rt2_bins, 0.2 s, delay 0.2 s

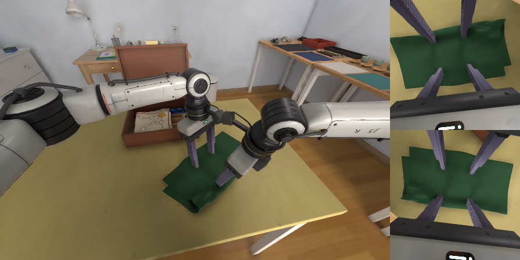R 407 -103 23, 19 19 -96, 71 -70 0, 72. L 473 -29 22, -11 -11 -99, -71 70 0, 72. Base. Head 0 42. Camera 154 0 432, 74 0 -67, 0 -100 0

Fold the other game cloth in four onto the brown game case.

0 128 128 128 128 128 128 112 128 128 127 128 128 128 112 128 128 128 128 128
